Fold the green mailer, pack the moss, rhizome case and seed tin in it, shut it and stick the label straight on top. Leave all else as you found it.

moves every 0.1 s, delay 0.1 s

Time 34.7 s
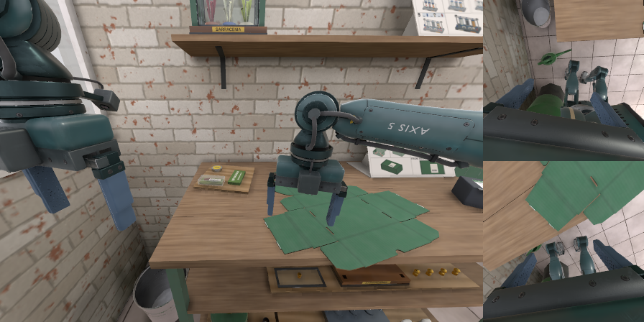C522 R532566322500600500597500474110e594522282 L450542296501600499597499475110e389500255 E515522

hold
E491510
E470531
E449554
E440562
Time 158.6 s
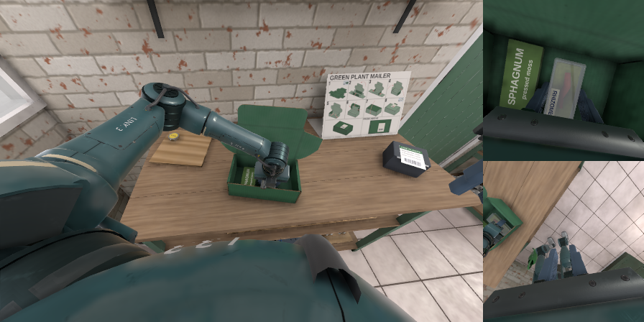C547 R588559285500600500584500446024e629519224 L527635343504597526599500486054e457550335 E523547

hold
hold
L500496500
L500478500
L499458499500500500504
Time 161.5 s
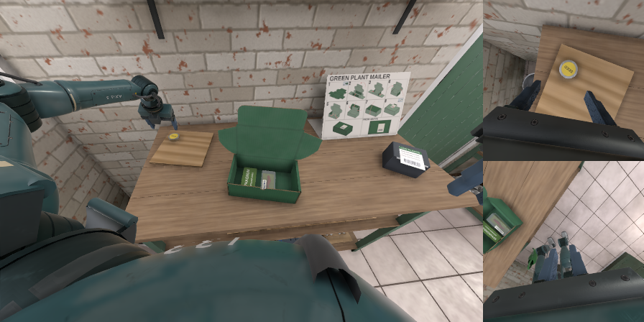C547 R588560285500600500584500446024e629519223 L416610401487593535599511507085e396540314 E523547

L500500502501500500500
hold
hold
hold
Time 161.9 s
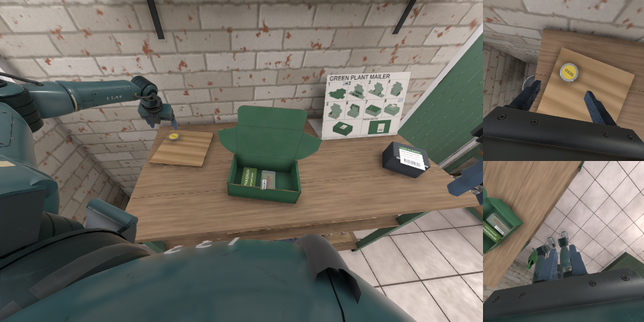C547 R588560285500600500584500446024e629519223 L415610402487592536599511507085e396540314 E523547

L501511510
L501523520
L502529525
L501526523
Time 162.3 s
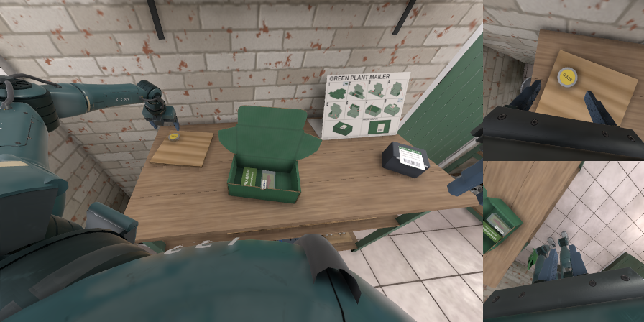C547 R588560285500600500584500446024e629519224 L415615406487592536599511507085e401542318 E523547

L501516514
L500506505
hold
hold
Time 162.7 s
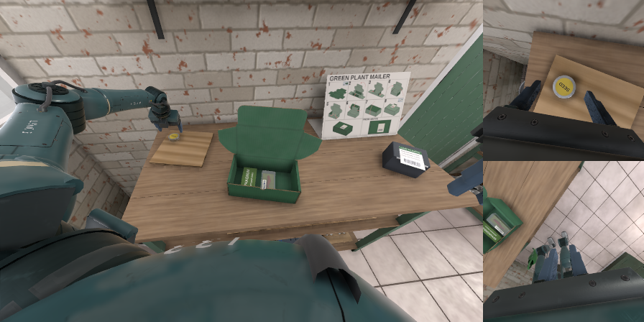C547 R588560285500600500584500446024e629519223 L416622413487592536599511507085e408546323 E523547

L500510502
L500520503
L500525502
L499523502
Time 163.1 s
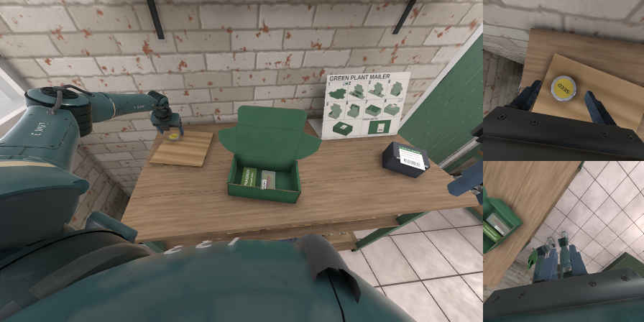C547 R588560285500600500584500446024e629519223 L416628413487592536599511507085e410548324 E523547

L500514501
L500505501
hold
L500499500500500500497
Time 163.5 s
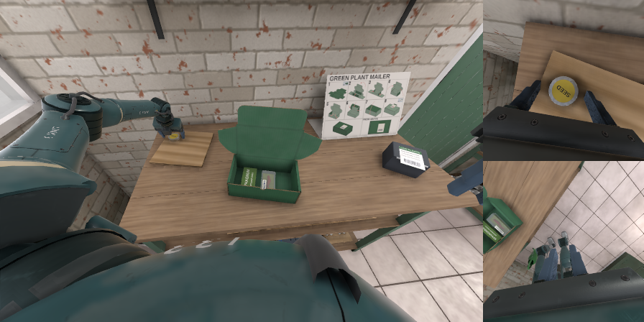C547 R588560285500600500584500446024e629519223 L415633414487592537599511507085e412552325 E523547

hold
hold
L500500500500500500497
hold
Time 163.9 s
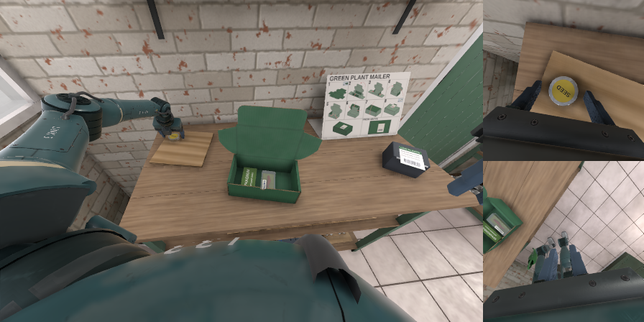C547 R588560285500600500584500446024e629519223 L415633414487592537599511507079e412552325 E523547

L500500500500500500497
hold
L500500500500500500497
hold
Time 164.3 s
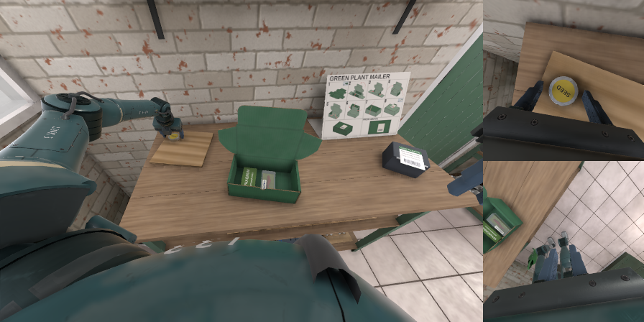C547 R588560285500600500584500446024e629519223 L415633414487592537599511507073e412552325 E523547

L500500500500500500497
hold
L500500500500500500497
hold
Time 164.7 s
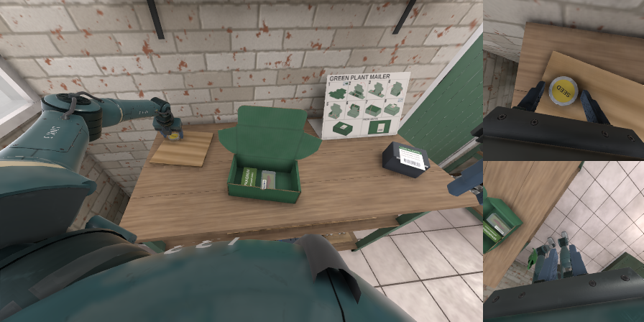C547 R588560285500600500584500446024e629519223 L415633414487592537599511507067e412552325 E523547

L500500500500500500497
hold
L500500500500500500497
hold
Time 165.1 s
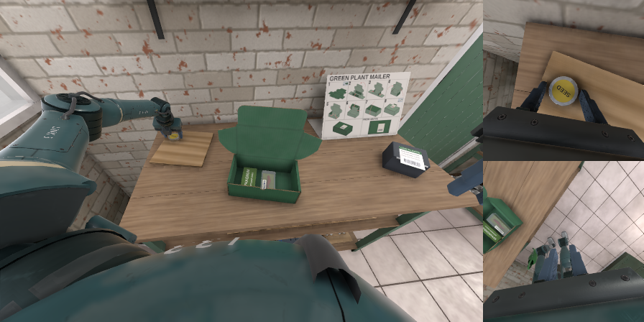C547 R588560285500600500584500446024e629519223 L415633414487592537599511507061e412552325 E523547

L500500500500500500497
hold
L500500500500500500497
hold
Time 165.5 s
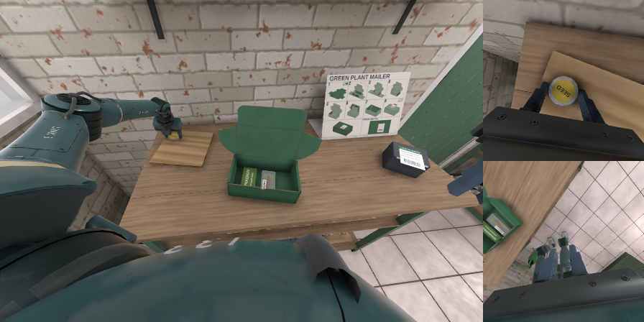C547 R588560285500600500584500446024e629519223 L415633414487592537599511507055e412552325 E523547

L500500500500500500497
hold
hold
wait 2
L500485498
